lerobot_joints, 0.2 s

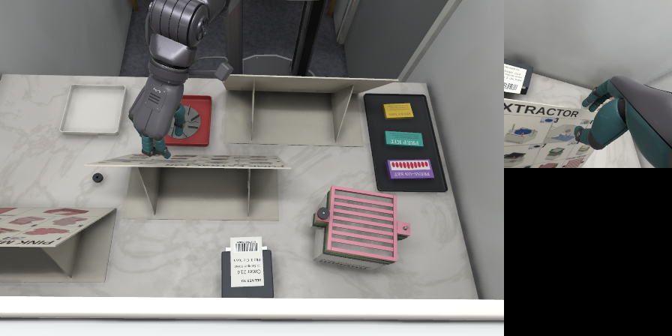R joints 24 104 159 -5 -67 8, 722 -295 315, 0 -1 -100, 86 -52 1, 37, tips 15 22 122, 24 73 123, 6 73 123, -8 32 78, -18 33 71. Torso joints 704. Base. Camera 1035 -163 902, -40 4 -92, 4 100 3
{"j1.pos": 23.6, "j2.pos": 103.7, "j3.pos": 159.2, "j4.pos": -5.3, "j5.pos": -66.7, "j6.pos": 7.8, "grip.pos": 39, "thumb_x.pos": 15.2, "thumb_y.pos": 21.6, "thumb_z.pos": 122.2, "index_x.pos": 23.7, "index_y.pos": 73.3, "index_z.pos": 122.9, "middle_x.pos": 5.9, "middle_y.pos": 73.3, "middle_z.pos": 122.5, "ring_x.pos": -8.4, "ring_y.pos": 31.7, "ring_z.pos": 78.3, "little_x.pos": -18.3, "little_y.pos": 32.6, "little_z.pos": 70.5, "t1.pos": 703.6, "forward.pos": 0.0, "left.pos": 0.0, "turn_left.pos": 0.0}

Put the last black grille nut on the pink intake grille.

{"j1.pos": 29.3, "j2.pos": 103.2, "j3.pos": 158.3, "j4.pos": 1.4, "j5.pos": -65.8, "j6.pos": -2.9, "grip.pos": 40, "thumb_x.pos": 15.2, "thumb_y.pos": 21.7, "thumb_z.pos": 122.2, "index_x.pos": 23.9, "index_y.pos": 74.1, "index_z.pos": 123.4, "middle_x.pos": 5.9, "middle_y.pos": 73.8, "middle_z.pos": 123.0, "ring_x.pos": -8.4, "ring_y.pos": 31.6, "ring_z.pos": 78.0, "little_x.pos": -18.1, "little_y.pos": 32.8, "little_z.pos": 71.1, "t1.pos": 703.6, "forward.pos": 0.0, "left.pos": 0.0, "turn_left.pos": 0.0}
